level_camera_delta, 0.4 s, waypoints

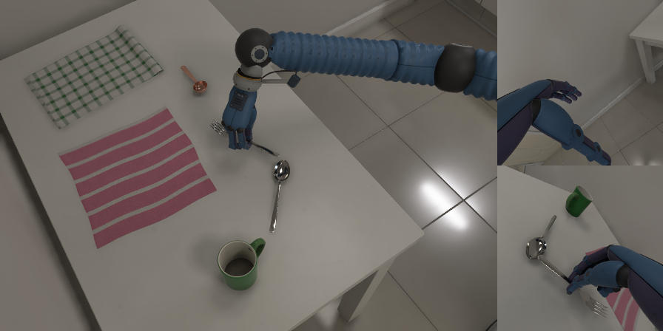R -46 951 651, 4 100 1, -49 3 -87, 4, tips 14 30 144, 23 50 142, 6 49 142, -9 36 58. L 394 691 -94, 0 100 0, 84 0 55, 116, tips 15 27 139, 23 -111 142, 6 -111 142, -10 -112 137. Camera 994, -4 85 52, 100 5 0

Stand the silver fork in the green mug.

R496391408475528465496t501516499i499494497m500492496r500499500 L500500499500500500500
